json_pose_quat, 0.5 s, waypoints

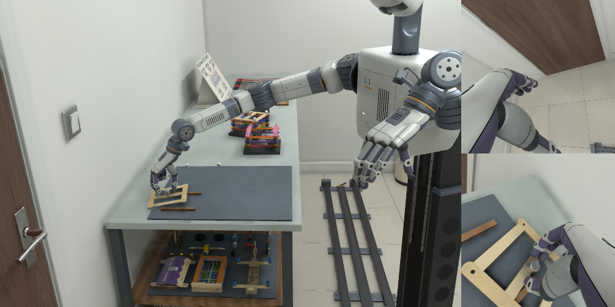R 696 -415 39, -11 5 -99, 99 -1 -11, 30, tips 15 24 125, 23 69 126, 7 70 126, -10 40 66, -21 39 59. L 374 388 368, 0 0 -100, -100 0 0, 96, tips 15 12 123, 21 -106 124, 4 -106 125, -13 -107 122, -28 -104 102. Base. Camera 898 1110 761, -26 -89 -37, -95 30 -6
{"right": {"position": [0.696, -0.415, 0.039], "rotation": [0.057, -0.711, -0.700, 0.024], "gripper": 0.030, "thumb": [0.015, 0.024, 0.125], "index": [0.023, 0.069, 0.126], "middle": [0.007, 0.070, 0.126], "ring": [-0.010, 0.040, 0.066], "little": [-0.021, 0.039, 0.059]}, "left": {"position": [0.374, 0.388, 0.368], "rotation": [0.000, 0.707, -0.707, 0.000], "gripper": 0.096, "thumb": [0.015, 0.012, 0.123], "index": [0.021, -0.106, 0.124], "middle": [0.004, -0.106, 0.125], "ring": [-0.013, -0.107, 0.122], "little": [-0.028, -0.104, 0.102]}, "base": [0.000, 0.000, 0.000]}

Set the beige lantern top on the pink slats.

{"right": {"position": [0.696, -0.415, 0.034], "rotation": [0.056, -0.712, -0.700, 0.022], "gripper": 0.018, "thumb": [0.015, 0.030, 0.125], "index": [0.023, 0.062, 0.126], "middle": [0.007, 0.064, 0.126], "ring": [-0.010, 0.040, 0.065]}}
